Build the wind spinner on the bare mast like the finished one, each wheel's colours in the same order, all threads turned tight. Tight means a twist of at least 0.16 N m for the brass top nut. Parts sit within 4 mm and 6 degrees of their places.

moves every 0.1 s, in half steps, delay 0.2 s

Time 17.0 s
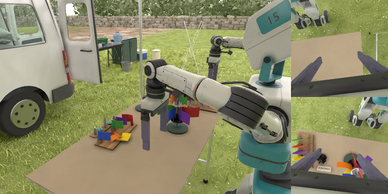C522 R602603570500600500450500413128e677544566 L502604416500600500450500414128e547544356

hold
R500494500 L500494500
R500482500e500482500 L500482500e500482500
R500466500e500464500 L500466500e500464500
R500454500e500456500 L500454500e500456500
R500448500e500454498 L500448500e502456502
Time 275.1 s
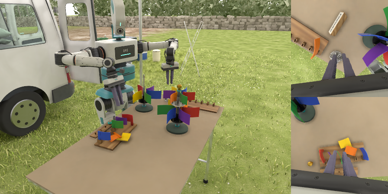C522 R455629548522596481435500424020e366561574 L546632658503599512405506471020e559561724

L523502508500464494500e501498512
L523504508500466494500e501500512
L523504508498466494500e501500514
L521502511498464494500e501500512
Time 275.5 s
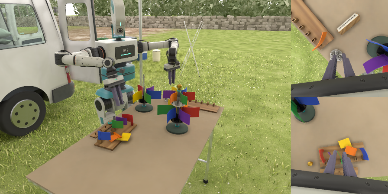C522 R455629548522596481435500424020e366561574 L551633661504599513417510445020e559560727

L521504511500464494500e501502510
L521504509500464494500e501502508
L523504508500464494500e499496510
L523502510500466494500e499496512
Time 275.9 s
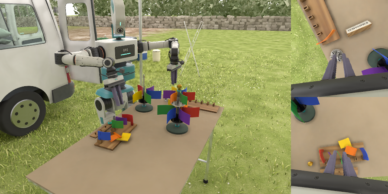C522 R455629548522596481435500424020e366560574 L556633663505599513436513425020e559561729

L521502511500466494500
L523502510498464494500
L523506510498464494500
L521504511500464494500
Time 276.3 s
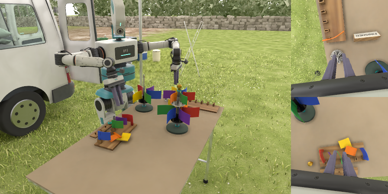C522 R455629548522596481435500424020e366561574 L561634665506599513459514410020e559560731

L521502511500464494500
L523502508499466492500
L523504508499466492500
L521504511498464494500
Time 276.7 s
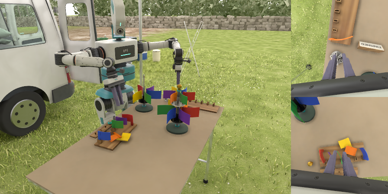C522 R455629548522596481435500424020e366561574 L566635667506599514487515402020e559561733

L521504511498464494500
L521502509498466494500
L519502509500466494500
L519504509499464492500
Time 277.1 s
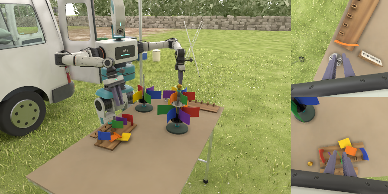C522 R455629548522596481435500424020e366561574 L571636669507599514515513402020e559562734

L517504509499464492500
L517502507498464494500
L517502507498466494500
L517504507497466492500
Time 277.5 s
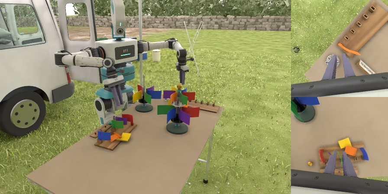C522 R455629548522596481435500424020e366561574 L574636671508598516542511410020e559562735

L517504507499464492500e500494498
L517502509500464494500
L517502507500466494500
L517508509500464494500
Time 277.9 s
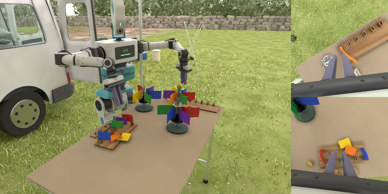C522 R455629548522596481435500424020e366561574 L578637673509598517565507425020e559562735

L515522509497464492500
L515536507497468492500
L508548505500480496500
L504550502500492498500
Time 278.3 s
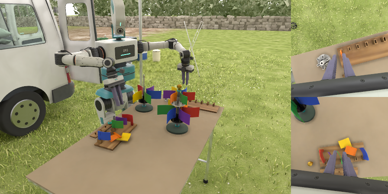C522 R455629548522596481435500424020e366561574 L581639675509598518582503443020e559563735

L502532500500498500500
hold
hold
hold
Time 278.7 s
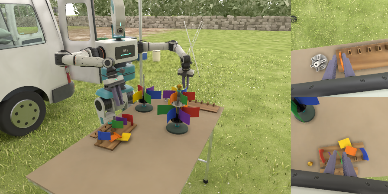C522 R455629548522596481435500424020e366561574 L583649675509598519587502451020e559567734

L498518498
L498538498
L500544500
L500540500
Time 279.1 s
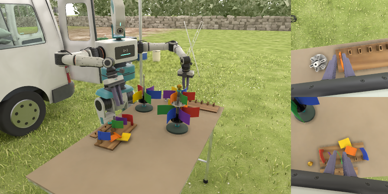C522 R455629548522596481435500424020e366561574 L582653675509598519587502451020e559568733

L500524500
hold
hold
hold
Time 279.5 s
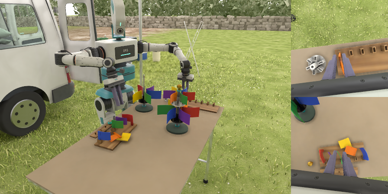C522 R455629548522596481435500424020e366561574 L582658675509598519587502451020e559571732

L500498500500500498480
hold
L500500500
hold
hold
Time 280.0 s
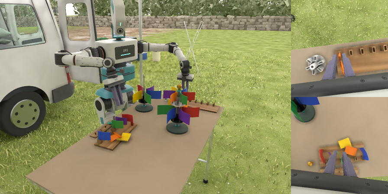C522 R455629548522596481435500424020e366561574 L582658675510598519587501451020e559570732

hold
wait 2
L500476500
L498446500
L488422503498504502500e499466516
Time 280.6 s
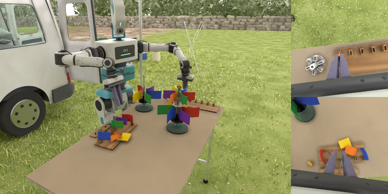C522 R455629548522596481435500424020e366561574 L582656675510598519587501451005e559570733

L472410508500508502500e496456528
R500500500 L453414515500512500500
L433426523500518500500
L422436525500522502500
